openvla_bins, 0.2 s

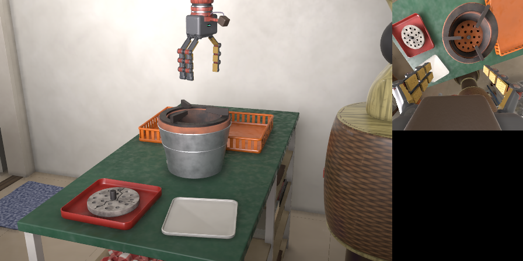R 17 -166 1287, 0 94 34, 62 -27 74, 131. Base. Camera 611, -2 -94 -33

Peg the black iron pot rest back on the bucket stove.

138 123 121 128 128 128 255 128 128 128
